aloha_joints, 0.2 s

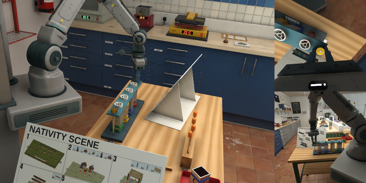R joints -29 38 -44 114 38 43 163, 517 -45 152, 1 0 -100, 37 93 0, 29. Torso joints 575. Base. Camera -244 -1072 714, 54 71 -45, 82 -57 8
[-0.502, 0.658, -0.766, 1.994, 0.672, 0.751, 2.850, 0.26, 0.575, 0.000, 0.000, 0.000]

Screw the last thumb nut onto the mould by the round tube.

[-0.500, 0.657, -0.764, 1.993, 0.670, 0.750, 2.844, 0.40, 0.575, 0.000, 0.000, 0.000]
